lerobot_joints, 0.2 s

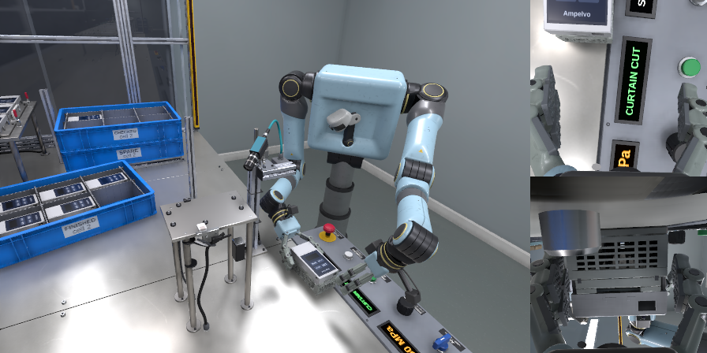R joints 2 -6 99 50 -58 118, 516 -47 833, 61 69 -38, -75 67 1, 94. L joints 60 -6 37 20 -111 -121, 584 98 883, -30 -35 -89, -75 66 0, 104. Torso joints 441. Camera 1222 16 1486, -85 -25 -47, -31 95 5
{"right_j1.pos": 1.7, "right_j2.pos": -6.4, "right_j3.pos": 99.5, "right_j4.pos": 49.9, "right_j5.pos": -57.6, "right_j6.pos": 117.7, "right_grip.pos": 90, "left_j1.pos": 60.1, "left_j2.pos": -5.9, "left_j3.pos": 37.4, "left_j4.pos": 20.3, "left_j5.pos": -110.7, "left_j6.pos": -121.2, "left_grip.pos": 100, "t1.pos": 440.8}

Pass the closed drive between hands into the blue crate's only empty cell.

{"right_j1.pos": 0.9, "right_j2.pos": -5.7, "right_j3.pos": 100.9, "right_j4.pos": 50.4, "right_j5.pos": -57.9, "right_j6.pos": 118.2, "right_grip.pos": 90, "left_j1.pos": 60.7, "left_j2.pos": -6.6, "left_j3.pos": 36.2, "left_j4.pos": 20.1, "left_j5.pos": -110.0, "left_j6.pos": -120.8, "left_grip.pos": 100, "t1.pos": 440.8}
